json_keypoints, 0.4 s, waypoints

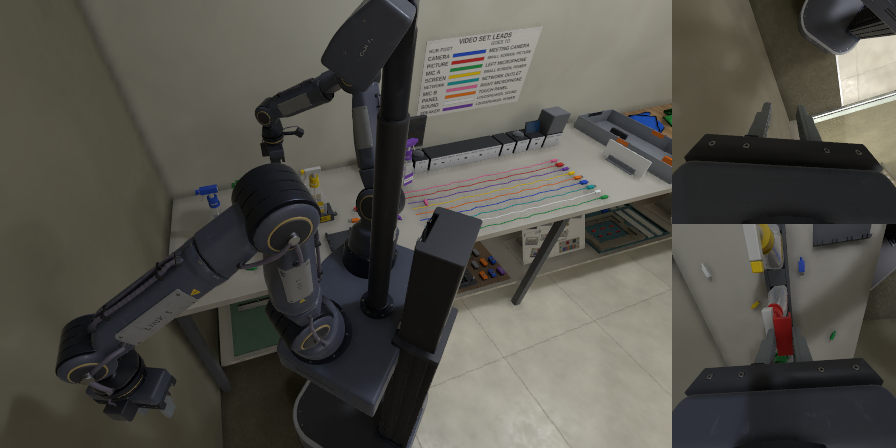R 475 -270 282, 5 -3 -100, -70 71 -6, 22. L 190 469 321, 0 0 -100, -91 -41 0, 36. Base. Camera -215 493 970, 38 -62 -69, -87 -49 -3
{"right": {"points": [470.0, -265.6, 401.5, 490.2, -284.6, 282.9, 460.7, -254.6, 280.5]}, "left": {"points": [190.2, 469.4, 440.7, 164.2, 457.6, 320.8, 215.4, 480.6, 320.6]}, "base": [0.0, 0.0, 0.000]}

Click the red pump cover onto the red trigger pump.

{"right": {"points": [469.5, -266.0, 386.4, 501.9, -295.4, 273.5, 479.3, -272.6, 265.9]}, "left": {"points": [190.3, 469.6, 440.5, 164.3, 457.9, 320.6, 215.4, 480.9, 320.4]}, "base": [0.0, 0.1, 0.001]}
